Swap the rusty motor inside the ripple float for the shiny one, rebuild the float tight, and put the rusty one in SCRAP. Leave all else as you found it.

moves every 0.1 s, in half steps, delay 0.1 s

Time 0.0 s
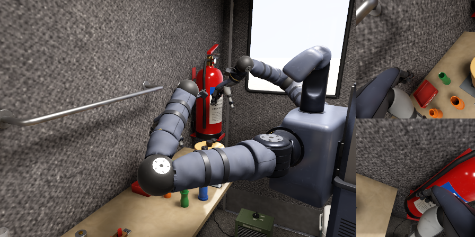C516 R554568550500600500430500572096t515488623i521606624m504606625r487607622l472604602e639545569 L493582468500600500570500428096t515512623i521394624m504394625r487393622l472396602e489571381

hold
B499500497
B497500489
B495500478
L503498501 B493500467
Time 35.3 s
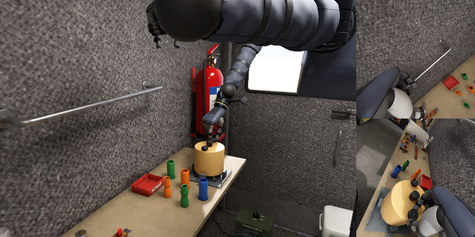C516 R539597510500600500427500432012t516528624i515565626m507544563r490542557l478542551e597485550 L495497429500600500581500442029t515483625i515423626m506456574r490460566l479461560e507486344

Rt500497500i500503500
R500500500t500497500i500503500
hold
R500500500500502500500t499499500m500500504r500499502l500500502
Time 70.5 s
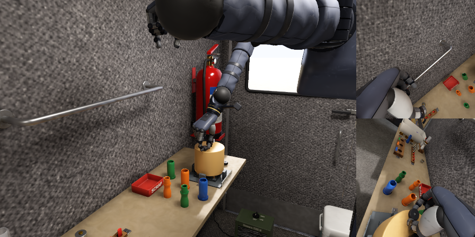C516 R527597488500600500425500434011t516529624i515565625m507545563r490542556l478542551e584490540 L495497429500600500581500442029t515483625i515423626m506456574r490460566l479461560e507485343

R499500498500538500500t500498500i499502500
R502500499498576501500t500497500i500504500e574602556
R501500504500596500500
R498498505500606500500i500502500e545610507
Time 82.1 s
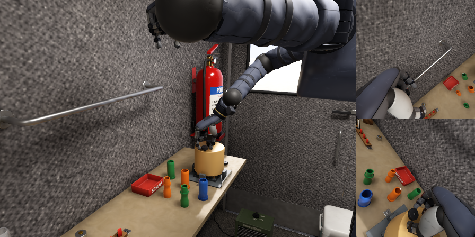C516 R527597488500600499401501517017t515524624i515570625m507543569r491540560l478540554e600520545 L495497429500600500581500442029t515483625i515423626m506456574r490460566l479461560e506486344

R499500498502610499500m500500502l500500503e458562426
R499502498502612499500m499500502r499501503e453552419
R499500496502612499500l501499503e451542413
R499500496502608499500m500500502r500500502
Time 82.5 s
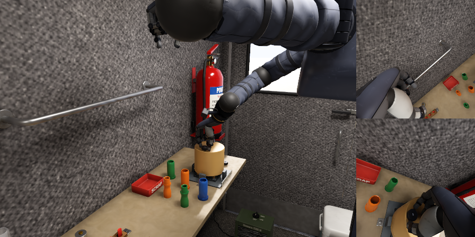C516 R527597489500600499446500584017t515524624i515570625m506543572r490540564l478540557e593533531 L495497429500600500581500442029t515483625i515423626m506456574r490460566l479461560e506486344

R499500496502604499500m500500502e465534415
R501502497500592500500t500504500i500496500e461508433
R501500497500556500500t500505500i500495500
Ri500495500e486490490
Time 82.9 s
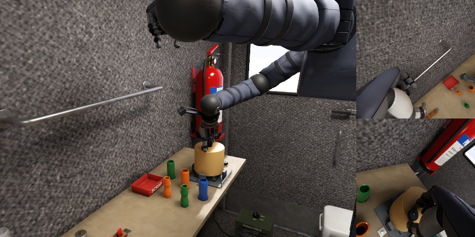C516 R527597488500600500514500599015t515526624i515568625m506543573r490540566l479539559e585540515 L495497429500600500581500442029t515483625i515423626m506456574r490460566l479461560e506486344

Rt501501500i500499500
R501500502500492500500t501506498i501494498m500501499r500500499l500500499
R500500500500454500500t502512497i502488497m500500497r500500497l500500497
R498500501500412500500t501515496i502485496m500500497
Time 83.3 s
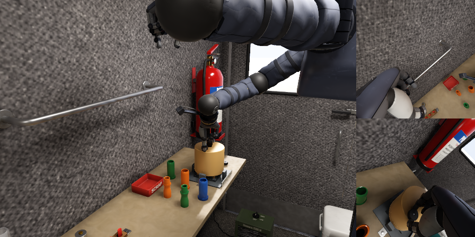C516 R527597488500600500512500599012t515528624i516566625m506543573r490540565l479539559e584538514 L495497429500600500581500442029t515483625i515423626m506456574r490460566l479461560e507486344

R500498500500392500500m500500497r500500497l501500497e524456583
R501498502500388500500t500515496i502486496m500500497r500500497l501501498
R501500502500388500500m500500497l501501498e535444583
R502500499500390500500m500500497r500500497l500500498
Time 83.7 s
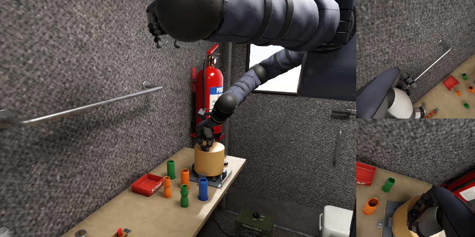C516 R527597488500600500437500578010t516528624i516564625m506543569r490540561l479540555e589530529 L495497429500600500581500442029t515483625i515423626m506456574r490460566l479461560e507486344

R502500499498390501500m500500497l500500498e539436571
R500500500498388501500m500500497r500500497l500500498
R501500502498388501500e516420545
R502500499497392499500m500501498r499501498l500501498
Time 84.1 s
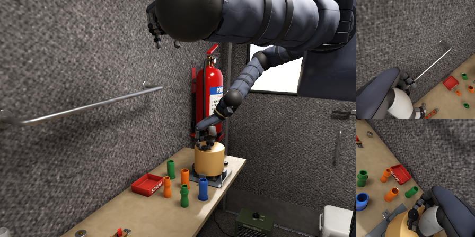C516 R527597488500600501400500506010t516529624i516565625m506543565r491540558l479540553e596517544 L495497429500600500581500442029t515483625i515423626m506456574r490460566l479461560e506486344

R502500499497406499500
R500500500497422499500
R501500497497432499500t500511497i501486496m500501499r500501499
R498498501500456500500t501505499i501494499m500500499
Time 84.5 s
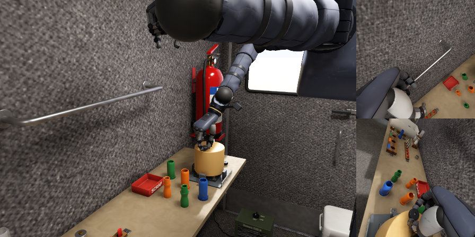C516 R527597488500600500418500443010t515530624i516566625m506544564r490541557l479541551e590497545 L495497430500600500581500442029t515483625i515423626m506456574r490460566l479461560e507486344

R497498503501482502500t501500500i501501500m500499500r500500501
Rt500499500i501502500m500499501r500499501
Rt499498500i500504500
R500500500t499498500
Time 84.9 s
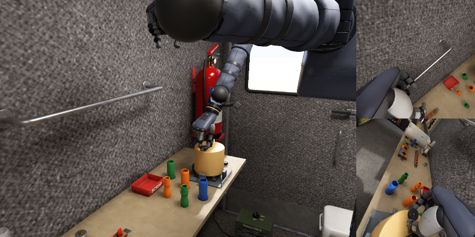C516 R527597488500600500427500432013t516528624i516568626m506544564r490541557l479541551e582487538 L495497429500600500581500442029t515483625i515423626m506456574r490460566l479461560e506486344

hold
Rt500498500m500500502r500500502l500499501
Rt500498500m500500506l501497503
R501500497499512498500m500499507r500501505l500499505
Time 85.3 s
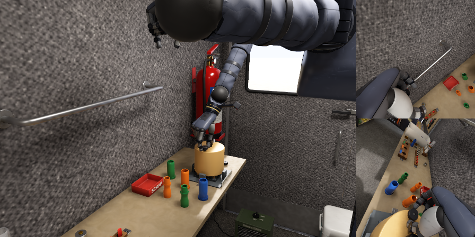C516 R527597488500600500427500432016t515526624i516570626m506544565r490540558l478540552e582487538 L495497429500600500581500442029t515483625i515423626m506456574r490460566l479461560e506486344

R501502497499542498500m500500506r500500504l500499504e559576551
R502500499500568500500t500499500m500500502e588622561
R502498506501586502500i499500500m500500502r500500502l500500502
R500496506501600502500m500500502r500500502e554618502
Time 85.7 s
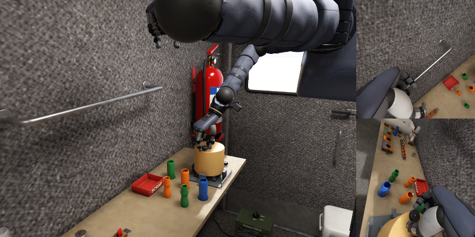C516 R527597487501600500408501462017t515524624i516570626m506543571r490540563l478539556e592501546 L495497429500600500581500442029t515483625i515423626m506456574r490460566l479461560e507486344

R499500503501610502500r500500502l501500502
R495498498501612502500m500501502r500500502e485580452
R497500497502612499500l501500502
R497500497502612499500l500500501e455562425
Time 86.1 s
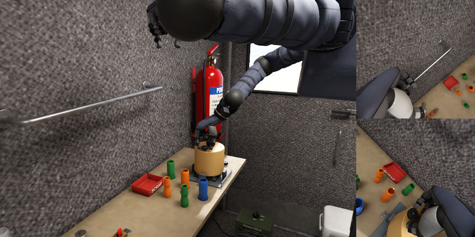C516 R527597488500600499408500540018t515524624i515570626m507544574r490540565l479539558e598523542 L495497429500600500581500442029t515483625i515423626m506456574r490460566l479461560e507486344

R499502498502612499500e455554417
R501500497502612499500e452540415
R501500496502612499500
R499500496502612499500e464534413
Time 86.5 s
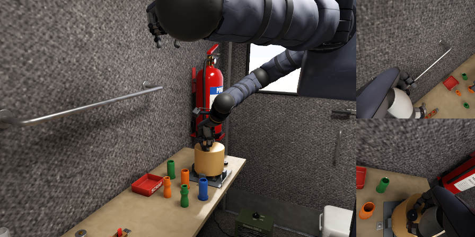C516 R527597489500600499468500595018t515524624i515570626m507544574r490540566l479539559e589534526 L495497429500600500581500442029t515483625i515423626m506456574r490460566l479461560e506486344

R499500496502586499500t500505500i500494500e470514436
R499500496502542499500
Ri501494500
Rt500501500i500497499
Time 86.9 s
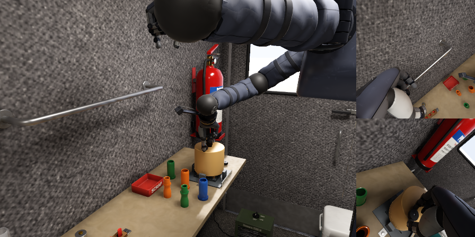C516 R527597488500600500518500598013t515527624i515566626m507544574r490540566l479539559e583539513 L495497429500600500581500442029t515483625i515423626m506456574r490460566l479461560e506486344

R500500500498474501500t500506499i501492498m500500499r500500499l500500499
R499500498498430501500t501513496i502487496m500500497r500500497l501500497e515478552
R500500500500398500500t501515495i503484495
R500500500500390500500t501514496m500500497r500500497l501501497e526454584
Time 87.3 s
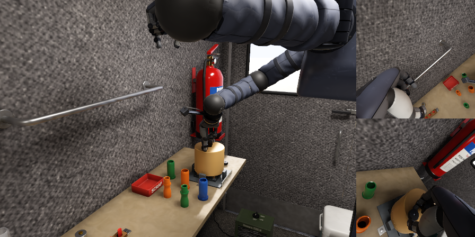C516 R527597488500600500485500599011t515529624i515565625m507544572r490540564l479539557e585537518 L495497429500600500581500442029t515483625i515423626m506456574r490460566l479461560e507486344

R500498500500390500500t501515496i502483495m500500497r500500497l501501497
R500498500500388500500m500500497e536442581
R500500500498388501500i502484495m500500497r500500497l500500498
R502500499498390501500e537432567
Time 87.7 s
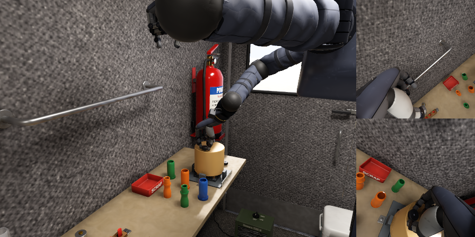C516 R527597488500600501416500555011t516528624i515564625m507544569r491540560l480540554e591526535 L495497429500600500581500442029t515483625i515423626m506456574r490460566l479461560e506486344

R502498499498390501500m500500497r500501497l500500498
R502500499497388499500e505414537
R502500499498398501500m500500497l500501499
R500500500498416501500m500500497r499501499l500501499
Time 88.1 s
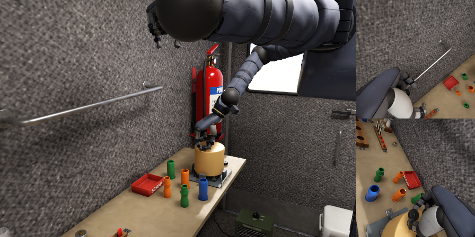C516 R527597488500600501403500476010t516529624i515565625m507544566r491541557l479540552e596510546 L495497430500600500581500442029t515483625i515423626m506456574r490460566l479461560e507486344

R502502499497428499500e436402466
R500500500499442498500t501509498i502489497
R497498503500468500500t501502500i501497500m500500501r501500500
R498498501500498500500t501499500i500501500m500500502l500499501
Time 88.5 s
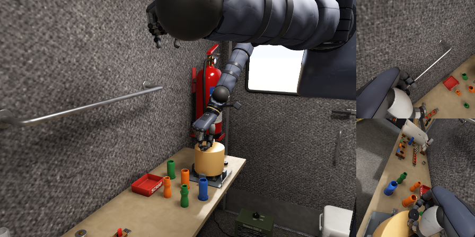C516 R527597488500600500426500433011t515528624i515565625m507544563r490542557l479541551e584490540 L495497429500600500581500442029t515483625i515423626m506456574r490460566l479461560e507486344

R501500497500530500500t500498500i500503500
R502500499498552501500t500498500i500504500e579606558
R500500506500562500500
R497498503501574502500i500502500m500500501r500499502l500500501
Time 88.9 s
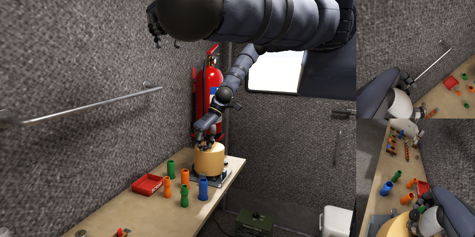C516 R527597488500600500412500453016t515526624i515568626m507544565r491542557l478540552e591499546 L495497430500600500581500442029t515483625i515423626m506456574r490460566l479461560e507486344

R496498499501594502500t500499500m500499504r499499504e540604492
R497498499500608500500m500499505r499499504l500500502
R497498499500612500500m499500505r499499504e483580449
R500502500502614499500m499500504r500500504l500501504
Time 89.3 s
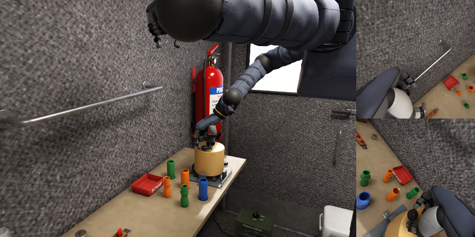C516 R527597488501600499402501522017t515525624i515570626m507543569r490540561l478540554e600520545 L495497429500600500581500442029t515483625i515423626m506456574r490460566l479461560e506486344

R499502498503612501500r500500504l500500503e457564422
R501502496502612499500t500499500m500500502r500500502l500500503e451548418
R499500496502612499500m500500502r500500502e451538413
R499500496502610499500l501500501
